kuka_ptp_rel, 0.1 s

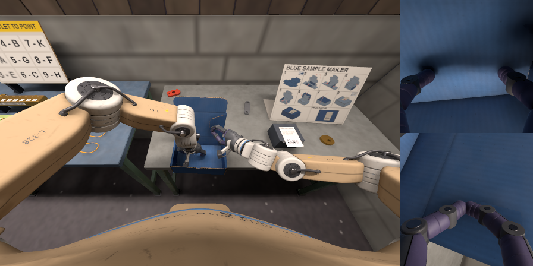R joints 46 39 -93 117 19 -42 52, 434 -60 942, 72 55 -43, 34 26 90, 0, tips 0 -7 145, 0 4 146. L joints 82 -6 -117 79 -59 -16 77, 390 34 819, 23 -4 -97, 15 99 -1, 73, tips 0 45 146, 0 -45 147. Torso joints 553. Base. Head 0 54. Camera 88 -1 1412, 58 0 -81, 0 -100 0

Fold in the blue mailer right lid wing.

R: PTP_REL {A1 -0.48, A2 2.20, A3 -0.47, A4 2.11, A5 -0.17, A6 1.12, A7 -0.91}
R: SET_thumb({thumb_x 0.0, thumb_y -2.5, thumb_z 1.0})
R: SET_index({index_x 0.0, index_y 3.7, index_z 1.5})
L: GRIP(72.5)
